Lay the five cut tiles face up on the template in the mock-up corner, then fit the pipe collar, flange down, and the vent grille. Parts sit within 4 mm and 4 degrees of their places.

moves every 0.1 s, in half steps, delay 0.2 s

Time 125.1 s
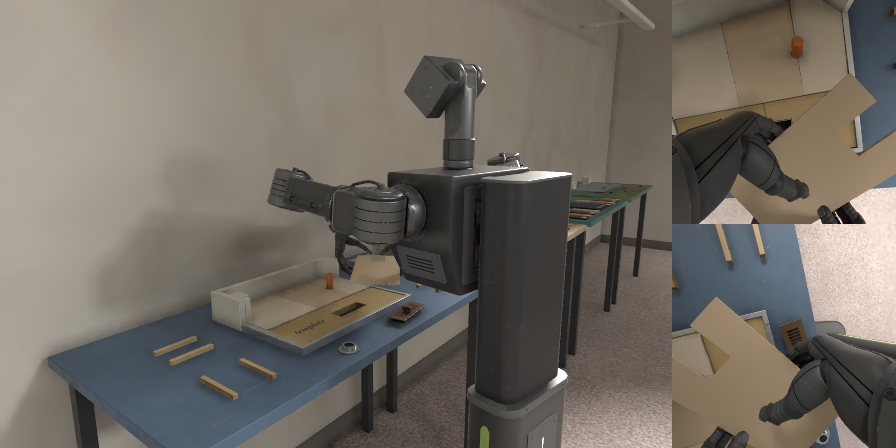C512 R536602596422561513560579489061t513503605i518576605m503577606r490577602l477578591e622535613 L514601600579560485559420491062t513498605i518423605m503423605r489423602l477422591e470538534

R395502386499542502500i500500501e288486479 L410502423499542502500e467460458
R394504385497542500500e292478454 L410502423499542502500i500501500e468466456
R392504387497542500500e301464429 L410504423499542502500r500501500e466480455
R394506391497540500500r500499501e322478417 L412506424500540503500
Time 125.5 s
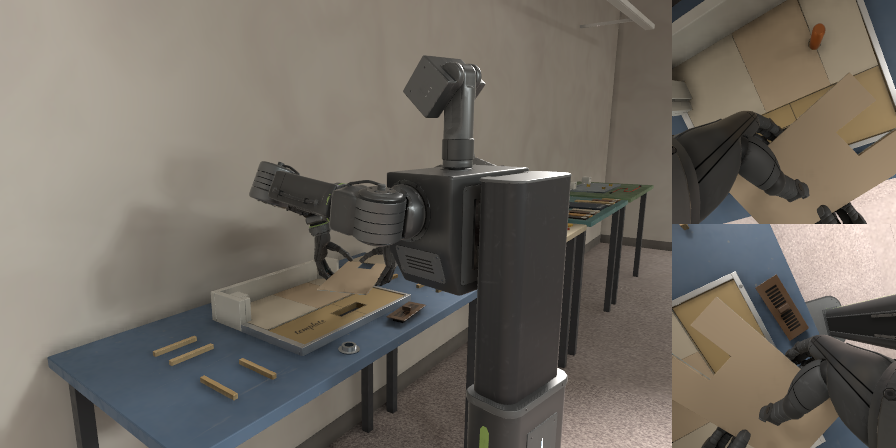C512 R520602579427561530556579475061t513503605i518576605m503577606r489577602l477578591e589534615 L499602588572561468557421477062t513498605i517423605m503423605r489423602l477422591e462533526

R406518402499534502500e352500417 L423520432500536503500r500501501
R423536420499528502500e386530429 L439536444500530503500
R451558446499520502500e421548448 L460558463499520502500
R475574474r501499500e453554470 L480574480
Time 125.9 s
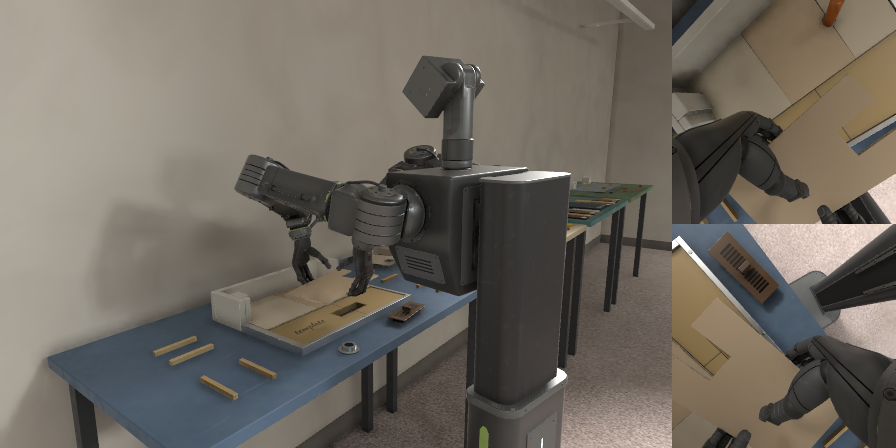C512 R503604563435562545549579463062t513503605i518577605m503577606r489577603l477578591e559530603 L485604576563562453551421465062t513498605i517423605m503423605r489423602l477422591e456530518

R493578490e477552488 L495576494
R501570498r501499499e488546493 L501568498i500501500
R504546498r500499499 L504546498
hold
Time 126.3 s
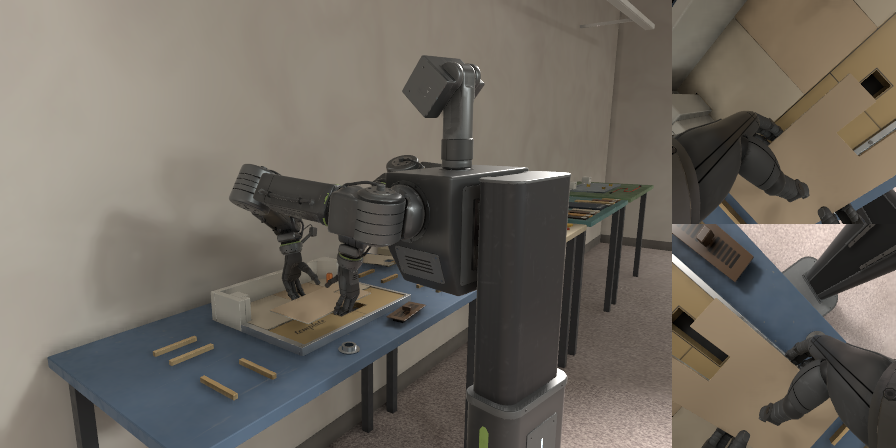C512 R496614556439562550545579458062t513503605i518577605m503577606r490577603l477578591e548538596 L479614571559561447548421462062t513498605i517424605m503423605r489423602l477422591e454536517

hold
Ri499498500
L503498500
hold
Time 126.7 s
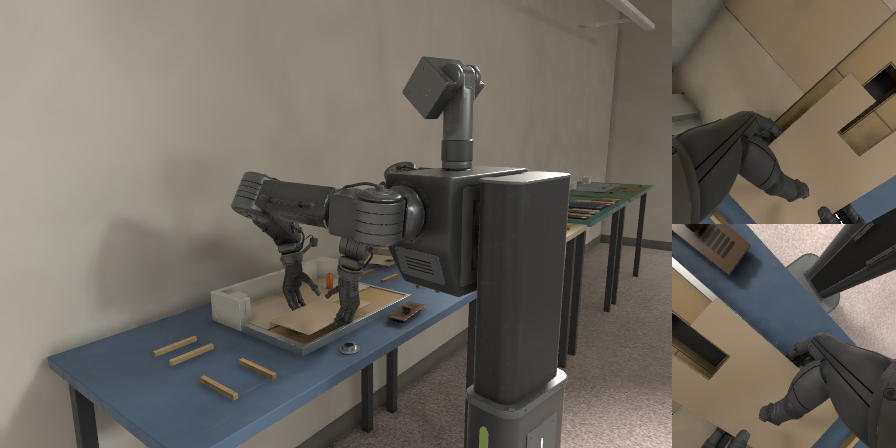C512 R496620556439562550545579458062t513503605i518577605m503577606r490577602l477578591e547541596 L479620571559561447548421461062t513498605i517424605m503423605r489423602l477422591e455540518

Ri500499500 Li501501500
R503498500
R504498501 L504496501r501500500
hold
hold
